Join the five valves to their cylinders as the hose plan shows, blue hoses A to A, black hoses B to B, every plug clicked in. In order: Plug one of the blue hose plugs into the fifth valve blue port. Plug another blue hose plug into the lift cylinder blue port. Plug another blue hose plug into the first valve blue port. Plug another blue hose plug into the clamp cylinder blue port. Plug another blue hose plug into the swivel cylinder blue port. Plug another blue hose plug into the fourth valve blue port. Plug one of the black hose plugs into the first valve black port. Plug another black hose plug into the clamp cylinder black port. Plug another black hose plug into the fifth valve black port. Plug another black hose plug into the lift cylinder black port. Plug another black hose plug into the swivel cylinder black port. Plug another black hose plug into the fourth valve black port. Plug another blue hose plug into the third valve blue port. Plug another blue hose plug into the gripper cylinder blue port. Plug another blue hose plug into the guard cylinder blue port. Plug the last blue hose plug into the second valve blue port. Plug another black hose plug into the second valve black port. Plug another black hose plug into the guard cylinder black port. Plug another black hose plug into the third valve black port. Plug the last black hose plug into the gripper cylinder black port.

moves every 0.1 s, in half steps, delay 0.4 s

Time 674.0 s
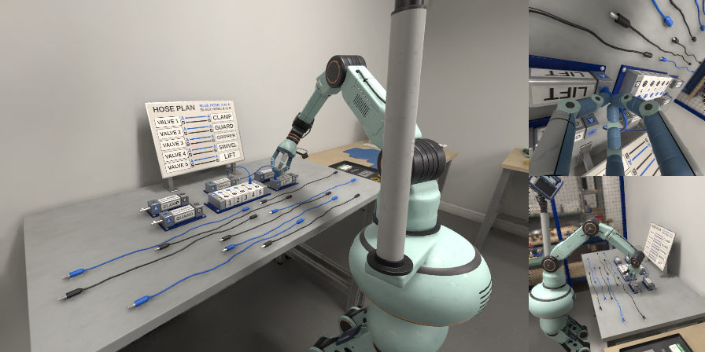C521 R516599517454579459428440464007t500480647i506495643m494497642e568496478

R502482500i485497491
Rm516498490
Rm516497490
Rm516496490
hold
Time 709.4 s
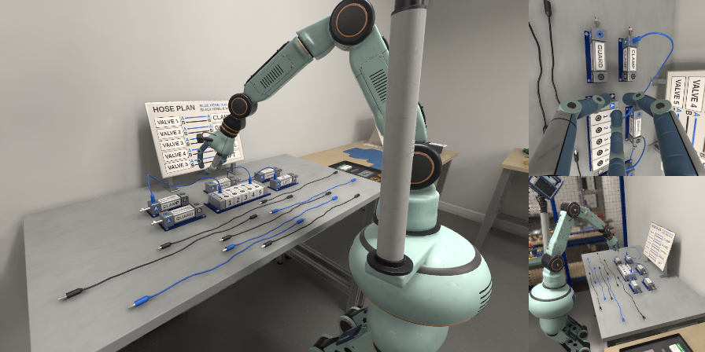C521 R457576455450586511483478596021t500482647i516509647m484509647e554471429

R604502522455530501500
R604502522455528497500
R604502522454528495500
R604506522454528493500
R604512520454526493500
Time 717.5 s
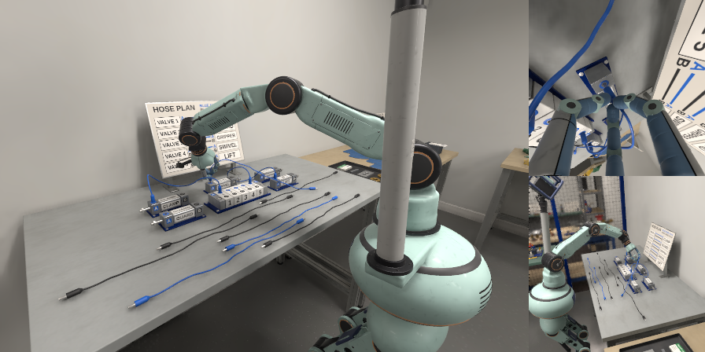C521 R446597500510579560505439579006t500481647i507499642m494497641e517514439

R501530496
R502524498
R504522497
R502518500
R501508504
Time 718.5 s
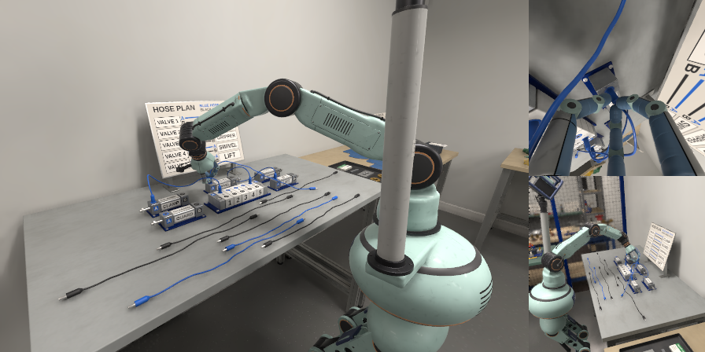C521 R446600499509579561505439579005t500482647i508503643m494501642e516515439

Rt500502499
Ri484498491
hold
Rt500501500i512511505m486513506
R502500500i514513506m483515507
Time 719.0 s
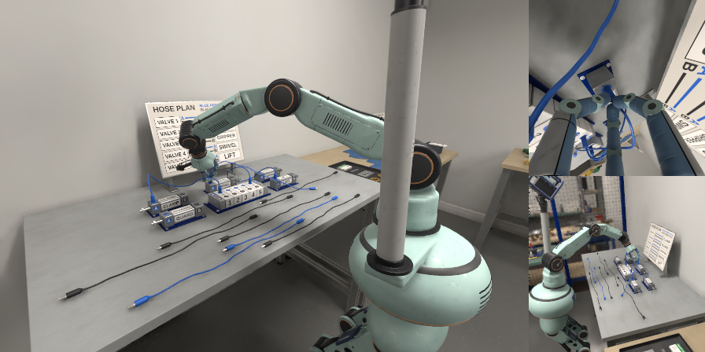C521 R446599500510579560504439579006t500481647i507498642m495496641e516515439

R500480488i514516506m483519507
R495444466i505507502m493509503
R498414460499498494500i498500500m502500500
R509406474495492487500i496497499m504496499
R534422497489484478500i497497499m504496499
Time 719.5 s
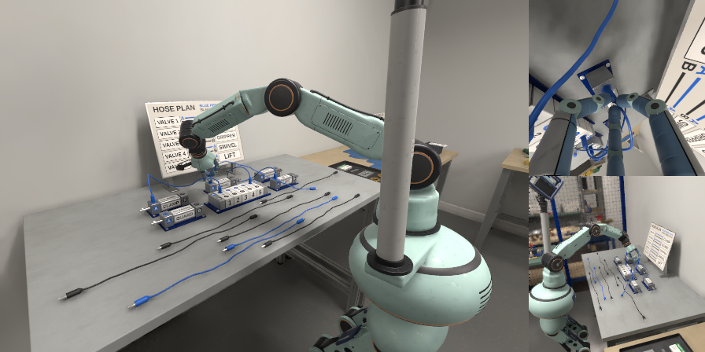C521 R446599500510579560505439579015t500481647i514505646m487504645e517515439

R567450511486478468500
R591476519482472463500
R600492519480470459500
R602498519477468458500
R602500520476468460500
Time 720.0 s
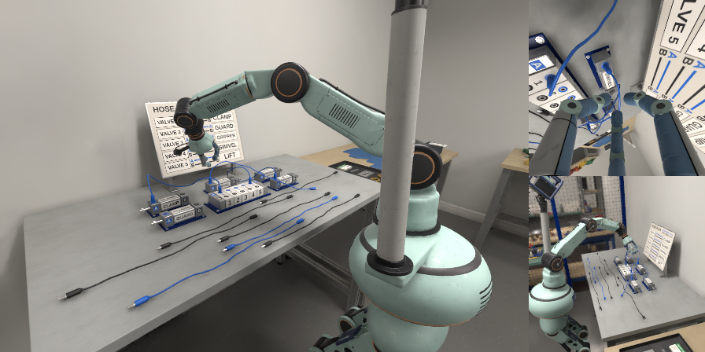C521 R449579494513580558494442581022t500482647i517510647m483510647e521504436

R600500521474468460500
R602500520472468461500
R600502521472468463500
R602502520470468463500
R602500519468468463500
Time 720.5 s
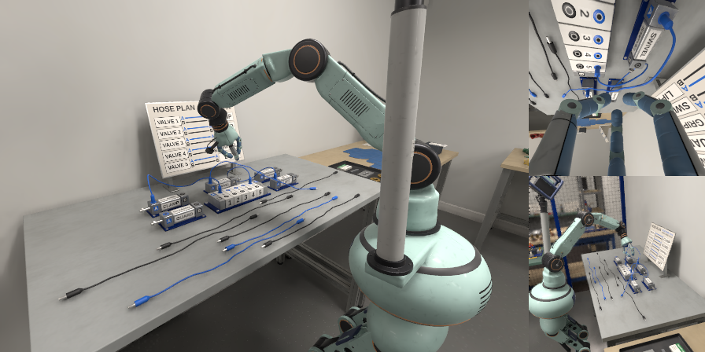C521 R476576499527583549453467582021t500482647i516509647m484509647e533490440

R602500519469470465500
R600500521467470468500
R600502521465470468500
R602502519463468469500
R600506519463470469500
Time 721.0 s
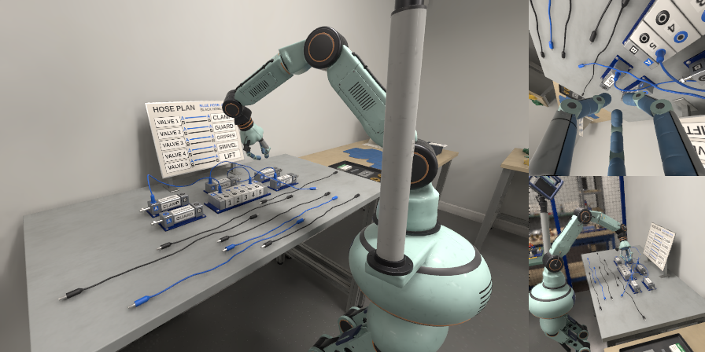C521 R504576504543582537425509565021t500482647i516509647m484509647e544483444

R596520520464470471500
R585542518462470471500
R564566514460472473500
R536588509463476477500
R517600505470480482500
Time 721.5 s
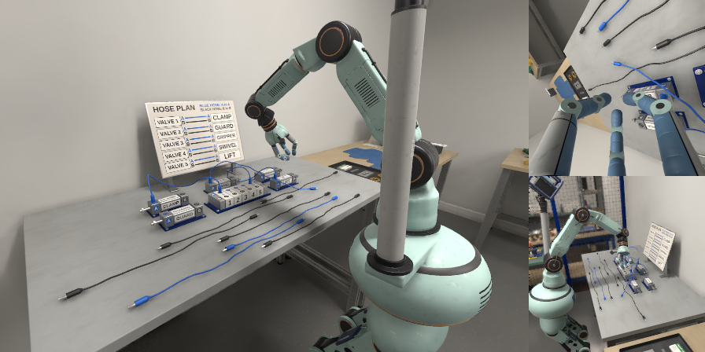C521 R532577508557578526419549532021t500482647i516509647m484509647e552479448

R506604501479486488500
R500582500489492494500
R500538500
hold
hold
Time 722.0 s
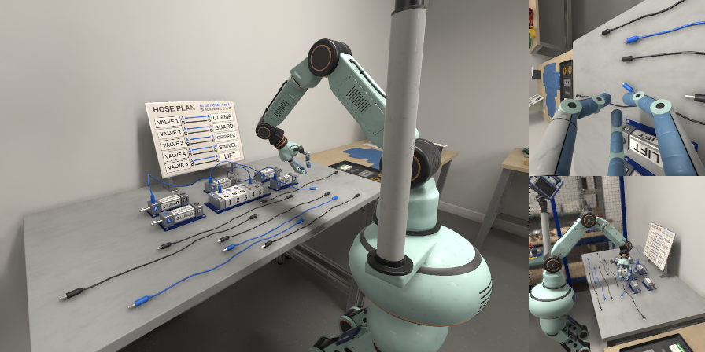C521 R547595511569571515430571492021t500482647i516509647m484509647e548490459

hold
hold
R520526510500496500500
R541550520502492500500
R538552517
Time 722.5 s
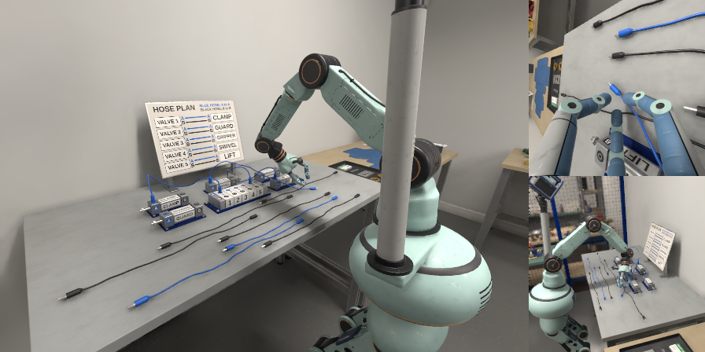C521 R547606511571569514432572486021t500482647i516509647m484509647e544497463

R524540507500496500500
R509524502
R504512499
Ri501504501m499505501
R504508501i502506502
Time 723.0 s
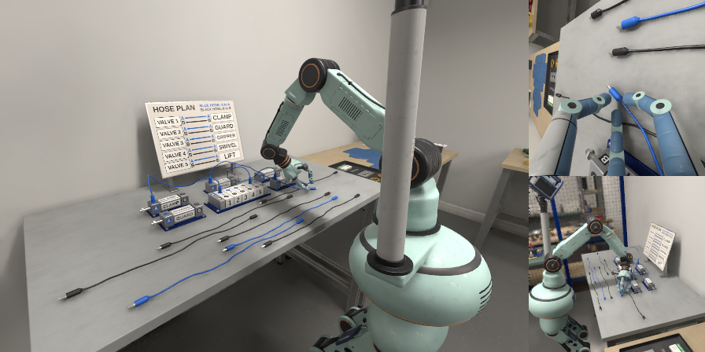C521 R553614514570569517433572484021t500482647i516509647m484509647e544500467

Ri502507502m499507502
Ri502508502m498508502
Ri489498499m511498499
Ri482494490m518494490
Ri484494491m516494491
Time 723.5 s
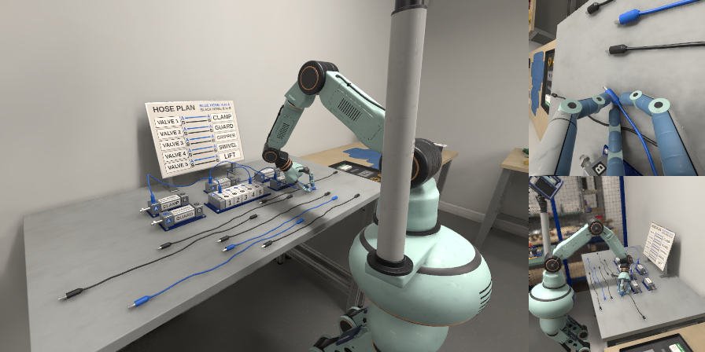C521 R554616515570569518433572483017t500482647i515505645m485505645e544501468

Ri489496492m512497492
Ri489498494m511499494
Ri488498494m512499494
hold
Rt500501499i487498493m511499494
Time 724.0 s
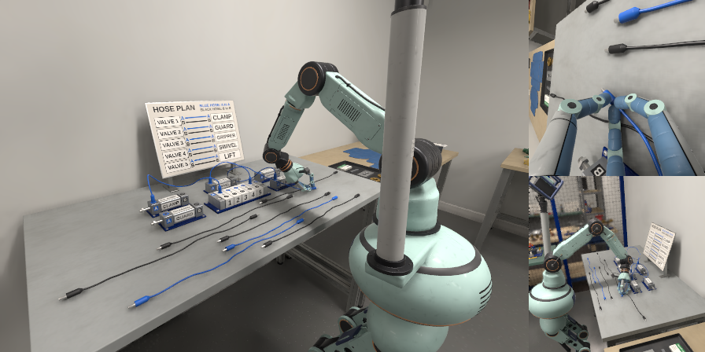C521 R554617515570569518433572483006t500481647i507500642m493500642e544502468

Rm512498494
hold
hold
R500454500499502506500
R500408500499502515500
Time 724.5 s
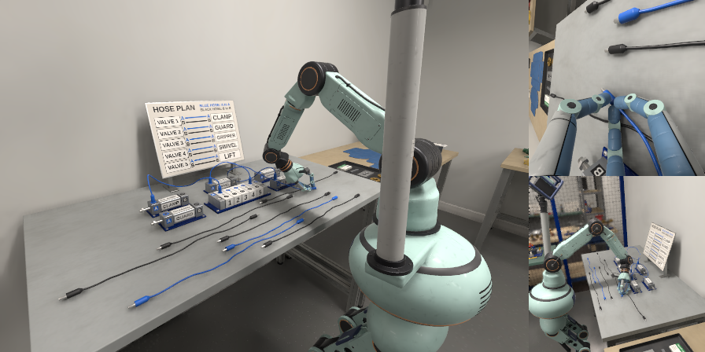C521 R554617515570569518433572483006t500481647i507500642m492500642e544502468

R504388499498502523500
R504390499496504531500i486497492m513497493
R502392502495506536500m514496492
R500396502495506536500i485496491
R489398498495506538500
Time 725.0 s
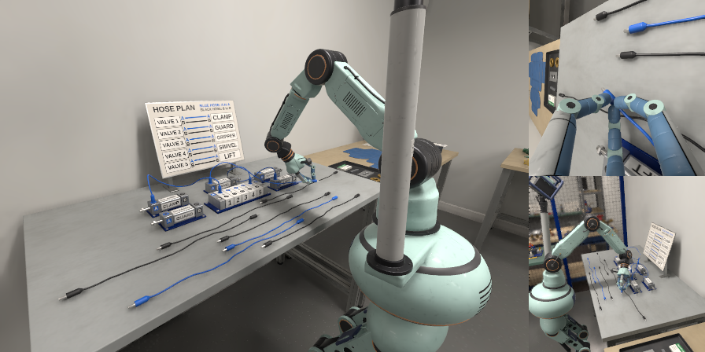C521 R554605515565574517427567484006t500481646i507500642m493500642e549494464

R472404493493506538500m515497492
R446424486493506536500
R425450480493504536500
R410474479493504536500
R404490476491506538500
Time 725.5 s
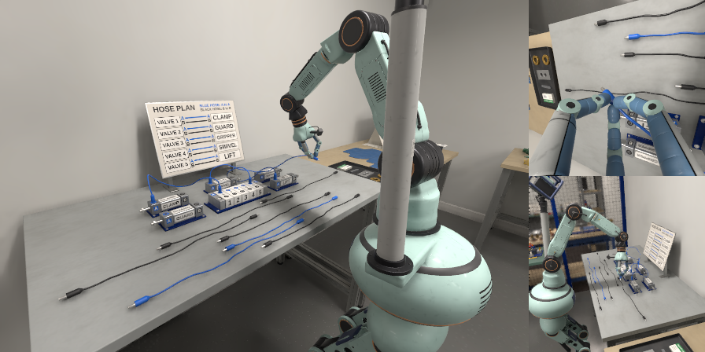C521 R552577514537592511409538486006t500481646i507499642m493499642e568472449

R401498475491506538500
R403502474491506538500
R403504474491506538500
R401502475489506539500
R401504475489506539500
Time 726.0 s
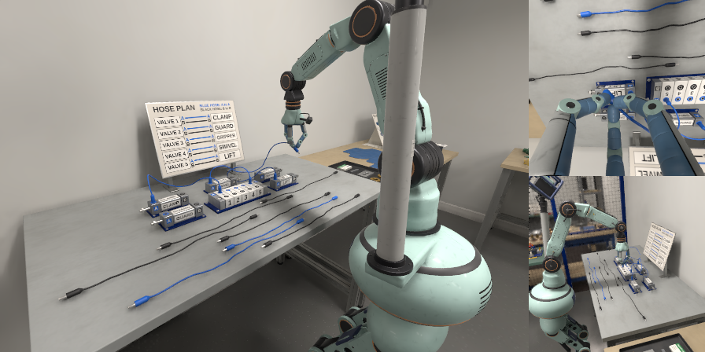C521 R529567508504600504401504489006t500481646i507499642m493499642e573467442

R404506476489506539500
R405518476489506539500
R410534477489506537500
R427562480489504535500
R448588486490504533500
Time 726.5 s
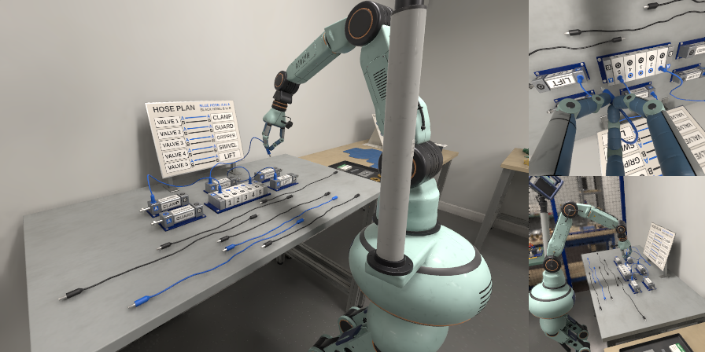C521 R502567501470595496405470496006t500481646i507499642m493499643e570468443

R475604495494504524500
R492606500496502513500
R500568498
R502526498
hold
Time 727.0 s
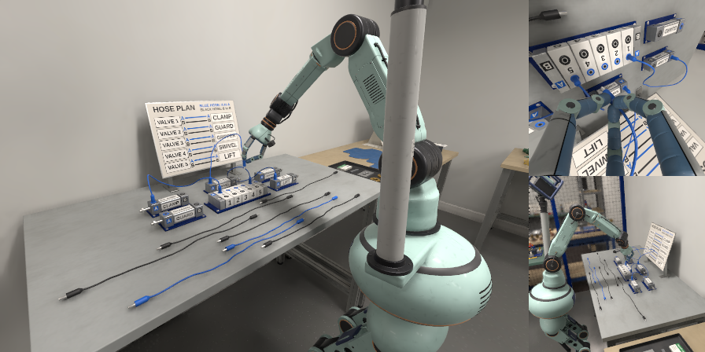C521 R482581496442581490418442504006t500481646i507499642m493499643e563474450

hold
hold
hold
hold
hold
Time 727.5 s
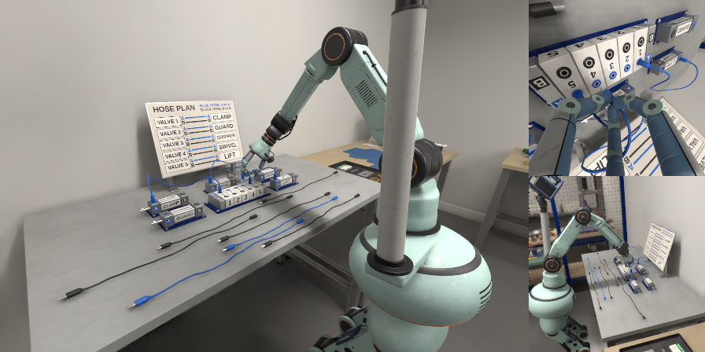C521 R482592496439579489421439504006t500481646i507499642m493499643e558480456

R505510497500502502500
R511520496
R504522501
R493520505
R493518505
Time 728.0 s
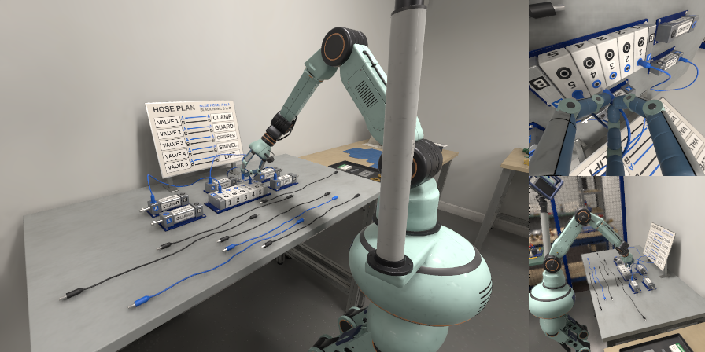C521 R482593496439579489421439505006t500481646i507499642m493499643e558480456

R500516502
R504520499
R504526499
R504526499
R504530499i485494490m514494491
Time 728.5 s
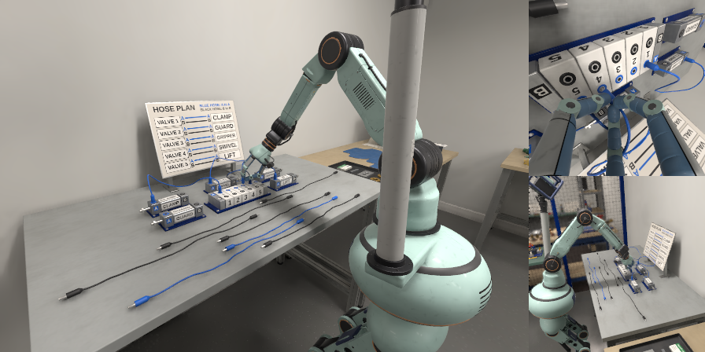C521 R482598496439578490421439505006t500481646i507499642m493499643e557483459

R502526500i485494490m515494491
R502522500
R502520500500500498500m514493491
R500516500
R496506499
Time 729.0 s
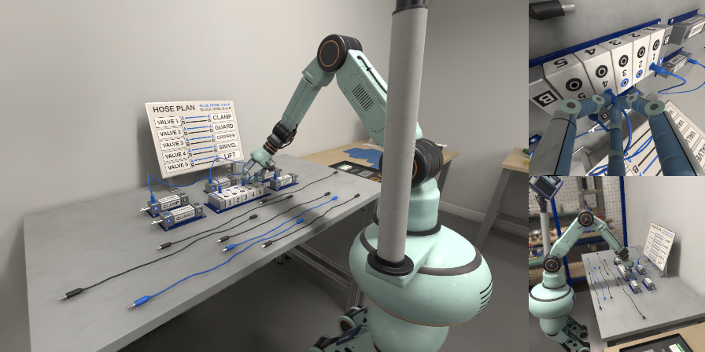C521 R483601496438578490422438505006t500482646i508503643m493503643e556484460

R493496497
R494494499
R496492499i485496491m514496491
Rm514498492
Rm515499492
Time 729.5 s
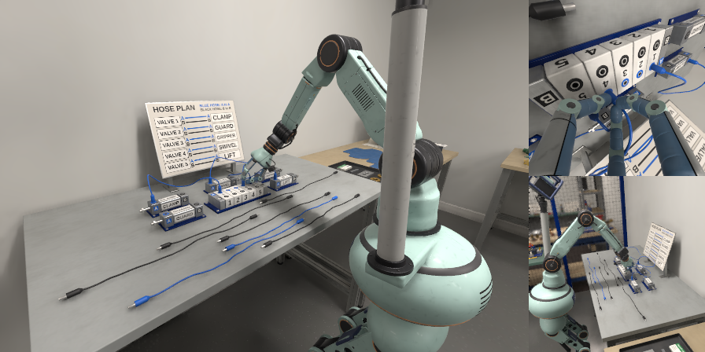C521 R483601496438578490422438505006t500482646i508502642m493502643e556484460

Rm515498492
hold
Ri504507503m496507502
Ri513512506m487512505
R504492501t500501500i515514506m485514505
R523462504i510510504m487514504
R540426506502500498500i501503501m498503501
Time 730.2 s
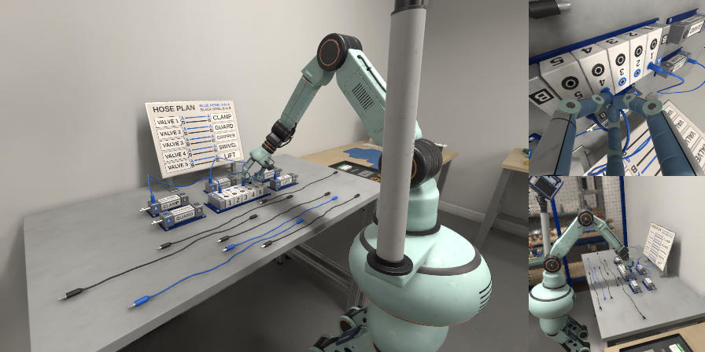C521 R482600496439578490421439505005t500481646i507498642m494498643e556484459

R535402503508496488500t500499500i497499499m503498499
R520398496518490476500i497497499
R522406487527486462500i498498499
R535424479531482453500
R554446473533480449500m501499500
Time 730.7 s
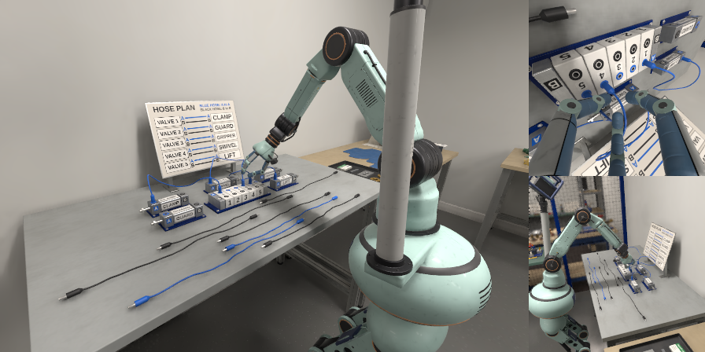C521 R487591497439579491421439504027t500482646i519512648m479513648e561478456

R569470466532480447500
R576490462530480447500
R576506462528480446500
R570528464525480442500
R561550469523480440500
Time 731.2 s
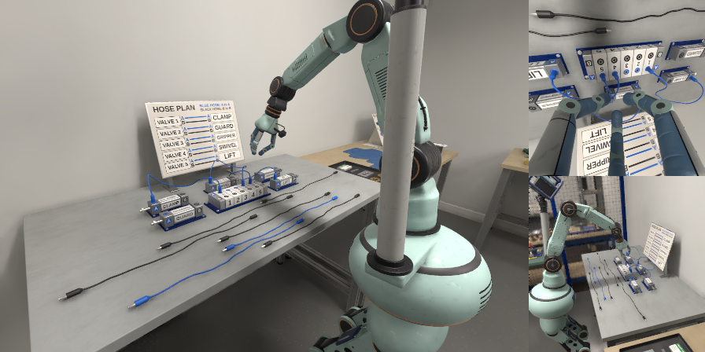C521 R497569493469595505407470481022t500481646i516509647m483510646e570466438

R540572478521480441500
R522586486518480439500
R506596491515480440500
R499600494513484442500
R498604498509488455500
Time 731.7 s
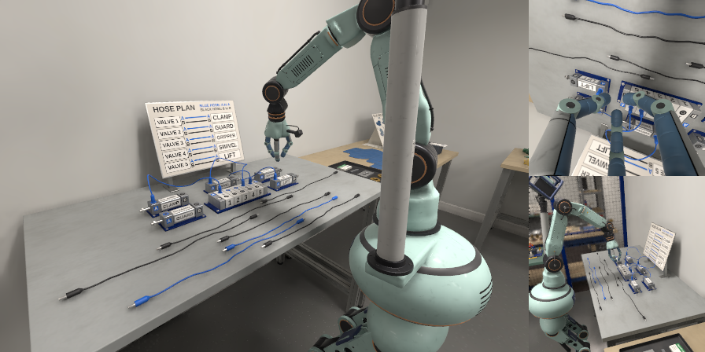C521 R518573485514595528411524462021t500481646i516509647m484509647e570464431

R498600498507492472500
R502564498504496487500
R502522500
R502502500
hold
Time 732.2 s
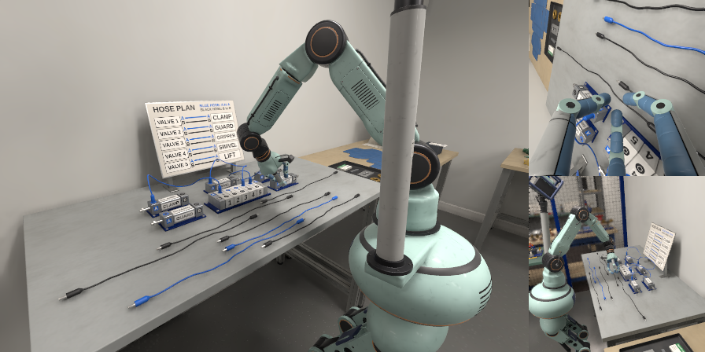C521 R521598483552573544442568456021t500481646i516509647m484509647e540484438

hold
hold
R516524519
R530548537498498500500
R527552533
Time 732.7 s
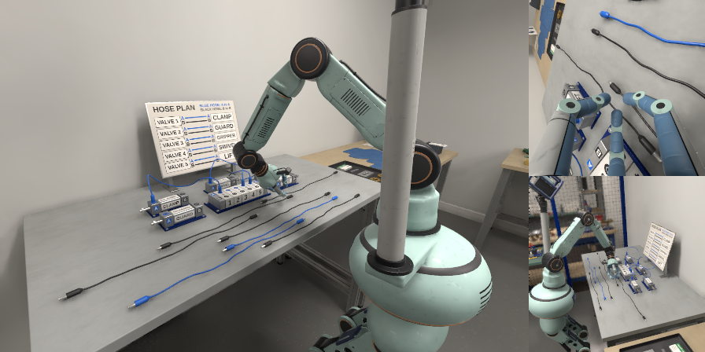C521 R522606483555569547447572456021t500481646i516509647m484509647e533490440

R516540517
R507524507
R502512502
Rm499505501
Ri501506502m499506502
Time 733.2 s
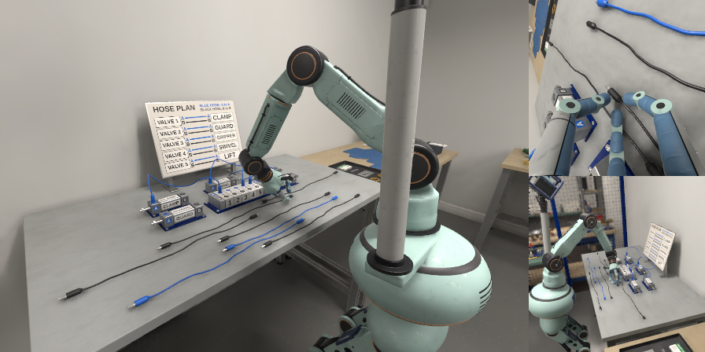C521 R526615489555570546447572455021t500481646i516509647m484509647e532495445

Rm498507502
Ri502508503m498508503
Ri489498499m511498499
Ri482494490m519494489
Ri484495491m517495490
Ri492499496m508498495
hold
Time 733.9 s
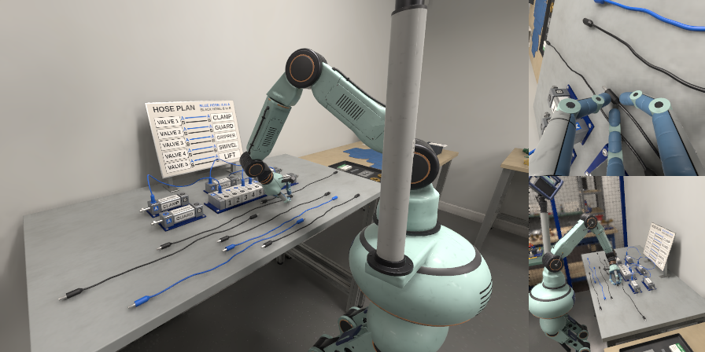C521 R527616489554570546447571455017t500481646i515504645m485505645e531496446

Ri492500497m507499497
Ri492499496m507498496
hold
hold
hold
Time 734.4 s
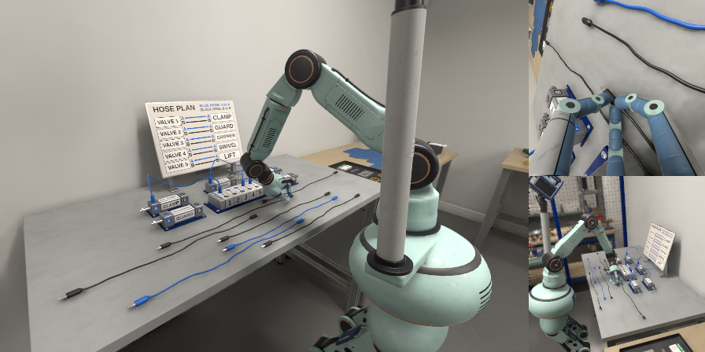C521 R527617489554570546447572455006t500481646i507501643m493501642e531497446

hold
R500456500499500504500
R500410500498502511500
R504392499494504522500
R504394501492506530500
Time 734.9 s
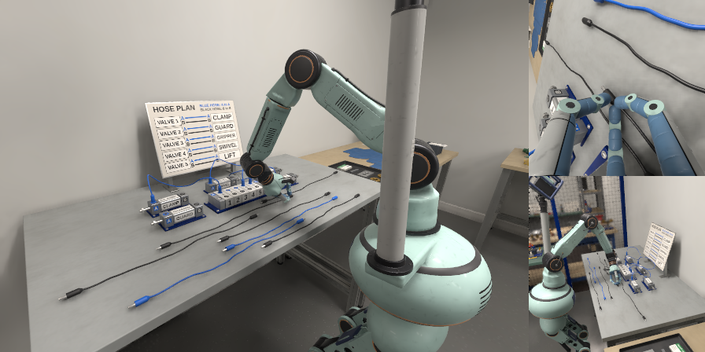C521 R527617489554570546447572455006t500481646i507501643m493501642e531497446

R502396502490506533500
R502398502488506533500
R502396502489508535500
R500398502489508535500
R491402498486508533500
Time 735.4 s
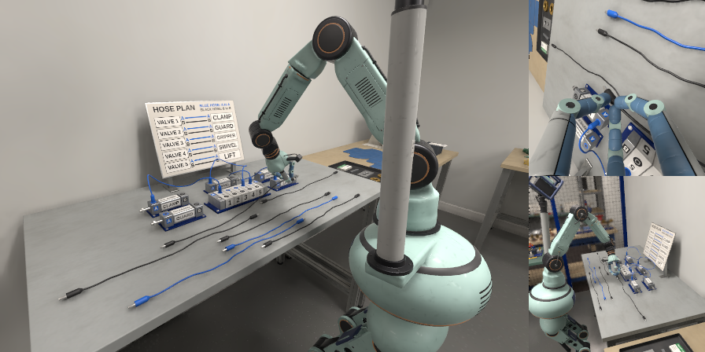C521 R527594489542581542433558454006t500481646i507501643m493501642e548478440

R474410491486508533500
R450428483486508533500
R428450478484508532500
R415472472484508532500
R408490469484508534500
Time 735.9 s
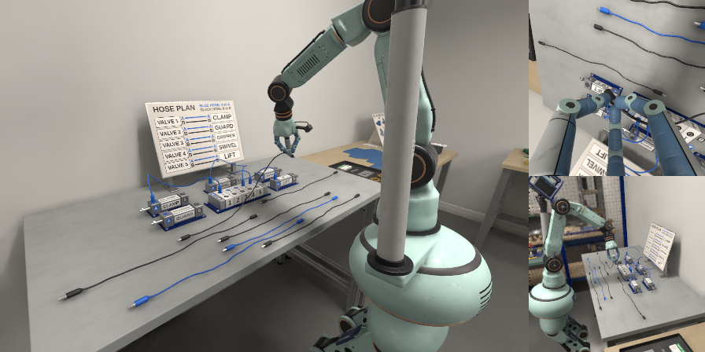C521 R525567488515594529416528454006t500481646i507501643m493501642e574463429

R408500469482508534500
R408502469482508534500
R408504469482508532500
R406506468482508532500
R408516469480506533500
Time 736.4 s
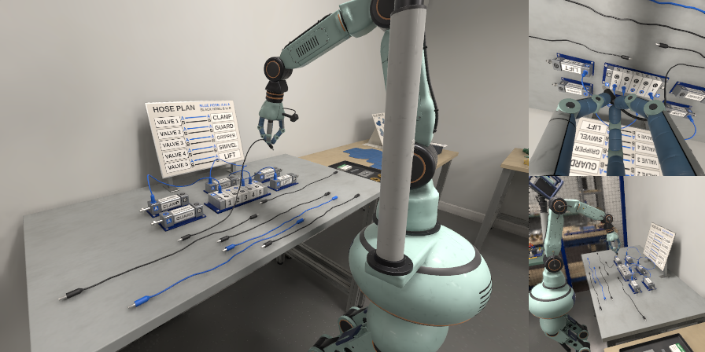C521 R503557481487598516409495459006t500481646i507500642m493501642e578461426

R415532470480506534500
R432558475478506533500
R449580482478506533500
R472598491480506531500
R492608500483506526500
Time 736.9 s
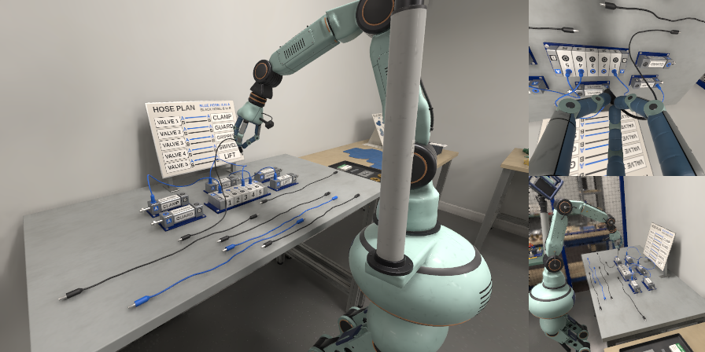C521 R478559472460592501413462469006t500481646i507500642m493501642e571464430

R500610502489506516500
R502604502494504509500
R502568500
hold
R504504499
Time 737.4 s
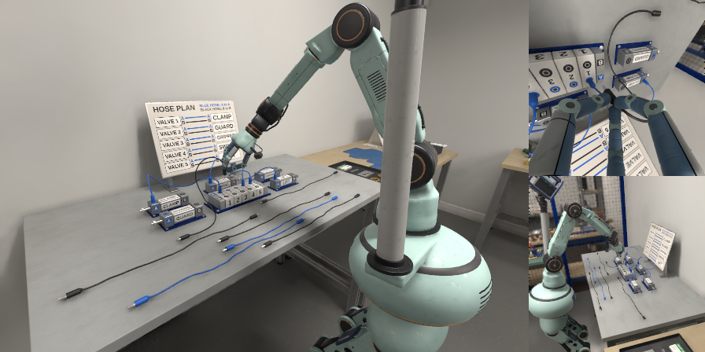C521 R468581469438578489424437483006t500481646i507500642m493501642e560471439

hold
hold
hold
hold
hold
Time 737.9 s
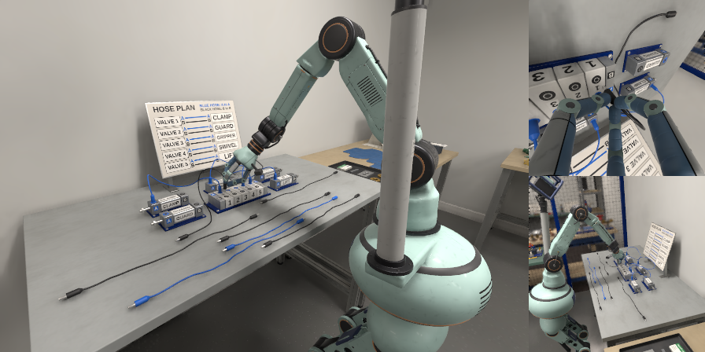C521 R468593469436576488426435485006t500481646i507500642m493501642e553477445

hold
hold
R504506499
R509512496
R511514496502500498500
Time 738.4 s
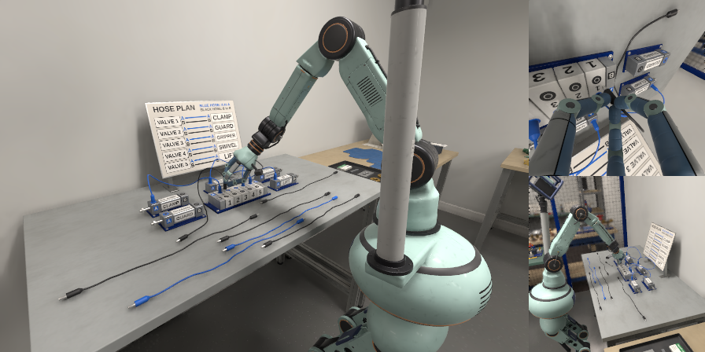C521 R468593469436576488426435485006t500481646i507500642m493501642e553477445

R508512498
R498514502
R489516506
R491516504
R498518500
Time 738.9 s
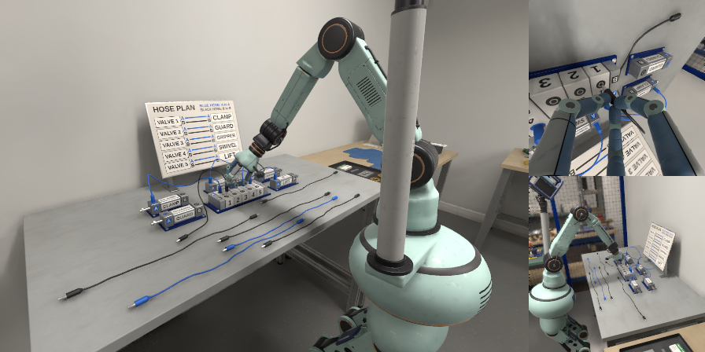C521 R470595468436576489425435484006t500481646i507500642m493501642e553477446

R504520499
R504524501i490497494
R504526501i489496493m509496495
R504530501i489494493m509494494
R502528502i489493493m509493495
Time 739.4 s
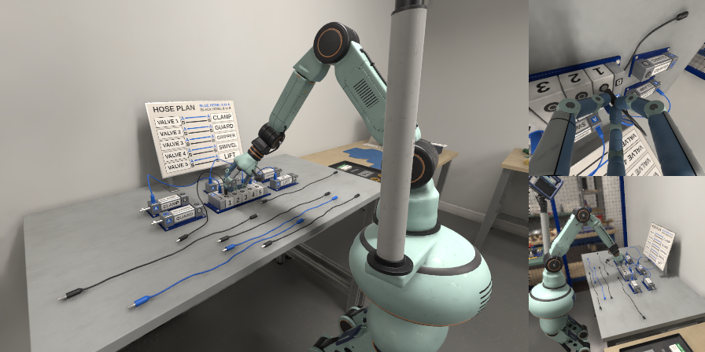C521 R469599469436576489425435484006t500481646i507502643m493502642e550480447

R500522500
hold
R498514500
R496504499
R491496498
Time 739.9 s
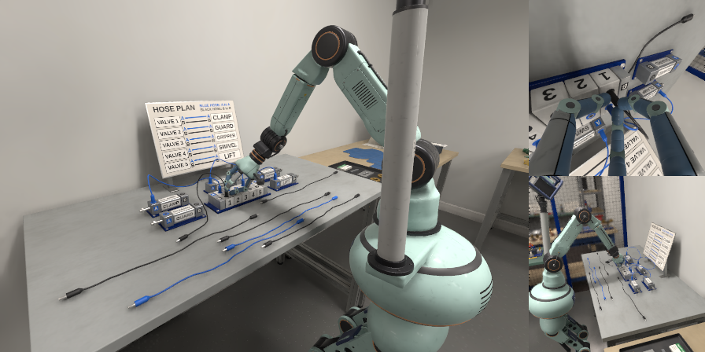C521 R470602469436576489426435484009t500481646i508506643m493506642e549482449

R493492497
R496492499i489497494m509497496
Ri488499494m511499495
Ri487500494m512500494
Ri486499493m513499493
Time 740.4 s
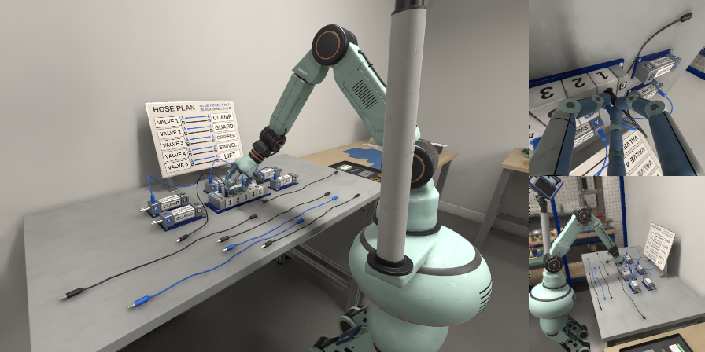C521 R469601469436576489425435485006t500481646i507501642m493502642e549481448

Rm514499492
hold
R500506500
R500512500
R500516500
R500518500m514498492
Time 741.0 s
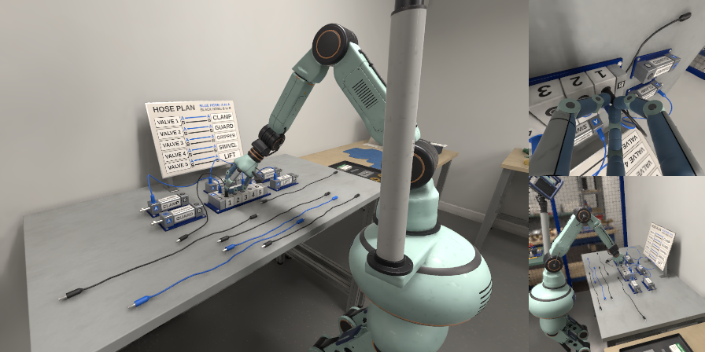C521 R469600469437577489425436484005t500481646i506500642m493500642e550481448

R498510500i486496492m514496491
R498504498i486496492m514496491
R496502499
R498502500i486497493m515497492
hold
